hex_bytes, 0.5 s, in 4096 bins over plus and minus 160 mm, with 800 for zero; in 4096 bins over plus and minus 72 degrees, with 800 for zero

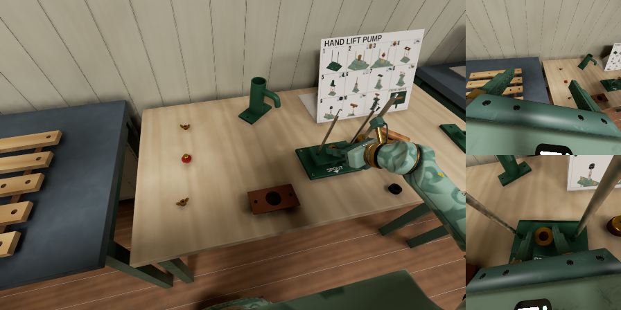R 332 514 428, -35 63 69, 89 0 46, 36. L -430 74 112, 5 45 89, 99 9 -10, 110. Base. Head -12 52. Camera 583, 0 79 62, 100 0 0

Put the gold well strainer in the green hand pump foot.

7F680180F80080080089D800800800800800800000800800800800800
